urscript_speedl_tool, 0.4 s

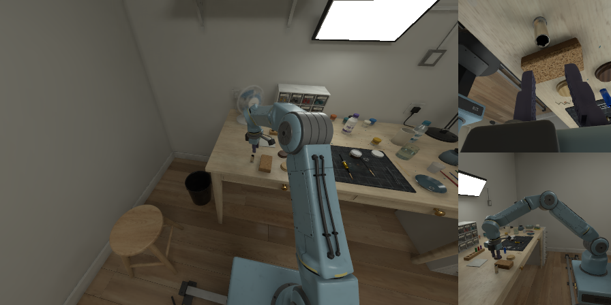R 132 521 595, 11 99 -4, 45 -2 89, 31. Base. Camera 628, 0 67 74, 100 0 0

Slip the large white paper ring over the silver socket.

speedl(in_tool([-0.019, -0.001, -0.042, 0.00, 0.00, 0.00]), a=5)
rq_move(144)
set_base([0.000, 0.000, 0.000])
